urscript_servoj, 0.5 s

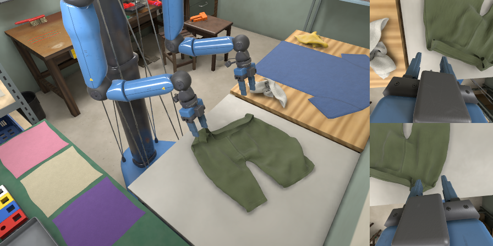R joints -32 -12 117 -12 -86 31, 401 -69 320, 38 0 -92, -1 -100 0, 50. L joints 15 -9 114 11 -86 -30, 445 272 319, 37 -10 -93, -27 -96 -1, 50. Torso joints 831. Base. Camera 769 -619 1047, -44 54 -72, 80 60 -3
servoj([-0.5553, -0.2088, 2.0370, -0.2031, -1.4924, 0.5459]) # right
rq_move(120) # right
servoj([0.2693, -0.1641, 1.9956, 0.1919, -1.4923, -0.5230]) # left
rq_move(119) # left
set_torso([0.831])
set_base([0.000, 0.000, 0.0000])

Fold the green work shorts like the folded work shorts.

servoj([-0.5907, -0.0994, 1.8324, -0.1225, -1.5677, 0.6553]) # right
rq_move(136) # right
servoj([0.2112, -0.0234, 1.7251, 0.1503, -1.4539, -0.5463]) # left
rq_move(136) # left
